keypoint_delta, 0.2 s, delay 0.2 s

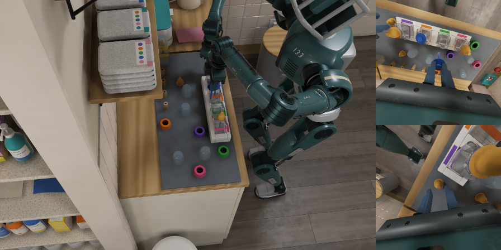R 126 1330 1132, 8 99 -7, -63 0 -78, 31. L 109 1178 900, -9 100 -1, 11 0 -99, 14. Base. Camera 2290, 1 85 52, 100 -1 0

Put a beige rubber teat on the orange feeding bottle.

R500500500500500500500500500 L530499493501501506503501495 B500500500
